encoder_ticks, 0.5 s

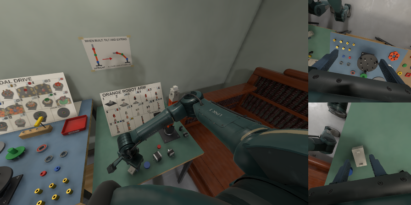R joints 75 15 -111 101 -111 69 -36, 347 -12 45, 0 0 -100, 79 62 0, 51. L joints 31 117 -17 127 118 -90 26, 274 393 379, 0 0 -100, 0 100 0, 110. Torso joints 381. Base. Head -22 38. Camera 109 -32 621, 73 -29 -62, -37 -93 0
2897,2217,779,3193,790,2829,1642,51,2406,3375,1858,3495,3394,1029,2345,110,381,0,0,2048,1799,2483

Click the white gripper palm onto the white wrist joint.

2861,2204,759,3149,760,2801,1632,9,2406,3375,1858,3495,3394,1029,2345,110,381,0,0,2048,1799,2483
